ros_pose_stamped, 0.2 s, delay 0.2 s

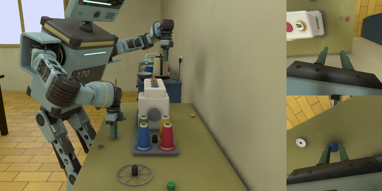R 340 -103 24, 0 0 -100, -32 95 0, 26. L 394 397 346, 0 0 -100, -20 98 0, 40. Base. Camera 968 -958 517, -46 85 -27, 88 48 0
right_pose: {position: {x: 0.3402, y: -0.1025, z: 0.0236}, orientation: {x: 0.164, y: -0.986, z: -0.002, w: 0.000}}
right_gripper: {position: 0.0264}
left_pose: {position: {x: 0.3938, y: 0.3970, z: 0.3463}, orientation: {x: 0.100, y: -0.995, z: 0.000, w: 0.001}}
left_gripper: {position: 0.0404}
base: {forward: 0.0000, left: 0.0000, turn_left: 0.000}

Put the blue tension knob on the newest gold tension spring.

right_pose: {position: {x: 0.3451, y: -0.0963, z: 0.1001}, orientation: {x: 0.188, y: -0.982, z: -0.003, w: -0.001}}
right_gripper: {position: 0.0000}
left_pose: {position: {x: 0.3936, y: 0.3971, z: 0.3464}, orientation: {x: 0.100, y: -0.995, z: 0.000, w: 0.001}}
base: {forward: 0.0000, left: 0.0001, turn_left: 0.000}
